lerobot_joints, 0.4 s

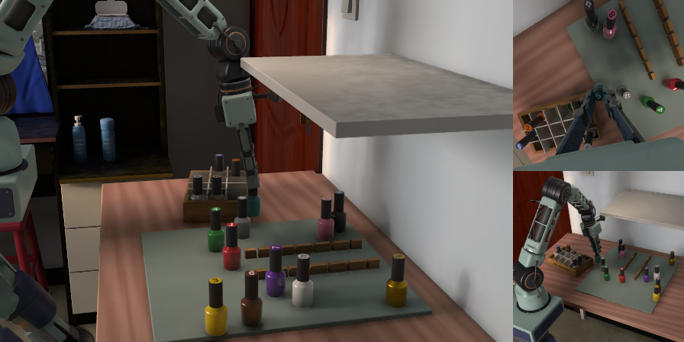R joints 23 31 28 106 -26 39 31, 554 -16 121, 17 -4 -98, -20 -98 0, 20. Torso joints 319. Base. Camera 290 -1277 536, 20 93 -30, 98 -21 0
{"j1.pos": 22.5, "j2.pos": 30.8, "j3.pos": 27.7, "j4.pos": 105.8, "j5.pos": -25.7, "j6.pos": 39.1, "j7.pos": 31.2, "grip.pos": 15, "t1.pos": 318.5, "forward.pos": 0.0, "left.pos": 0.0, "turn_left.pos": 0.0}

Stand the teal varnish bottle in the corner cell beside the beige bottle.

{"j1.pos": 19.8, "j2.pos": 24.7, "j3.pos": 30.1, "j4.pos": 107.0, "j5.pos": -22.4, "j6.pos": 43.7, "j7.pos": 33.4, "grip.pos": 9, "t1.pos": 318.6, "forward.pos": 0.0, "left.pos": 0.0, "turn_left.pos": 0.0}
